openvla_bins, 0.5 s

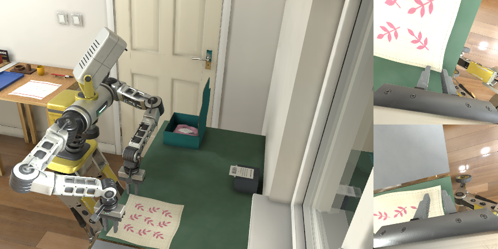R -305 418 1417, -5 86 51, -97 -16 17, 30. L -248 308 1615, -5 86 51, -97 -15 17, 27. Base. Camera 1124, 5 -86 -51

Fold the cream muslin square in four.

128 134 131 128 128 128 69 127 134 131 129 128 128 62 128 128 128
